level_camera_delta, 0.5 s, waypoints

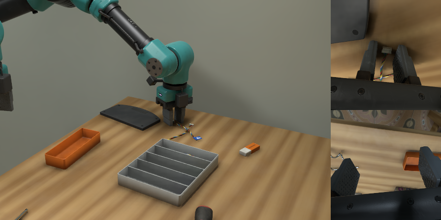R -373 382 827, 0 100 0, 15 0 99, 94. L 33 519 1110, -1 100 0, 85 1 53, 28. Camera 1352, 1 40 91, 100 -2 0

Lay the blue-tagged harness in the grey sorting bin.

L500500500500500500472
